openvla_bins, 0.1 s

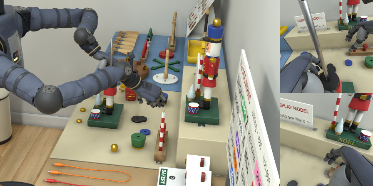R 42 35 1838, 1 60 80, 99 10 -8, 59, tips 15 9 124, 23 83 125, 6 83 126, -10 40 66, -21 39 59. L -118 -46 1925, 7 100 -1, -96 6 -26, 34, tips 15 -12 124, 15 -77 125, 6 -45 63, -10 -43 56, -22 -42 50. Base. Camera 953, 5 -90 -42

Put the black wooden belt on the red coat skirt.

128 128 128 128 128 128 158 128 128 128 128 128 128 128 128 128 128 128 128 128 128 128 128 128 128 128 128 128 52 127 134 129 127 122 129 128 128 128 128 128 128 128 128 128 128 128 128
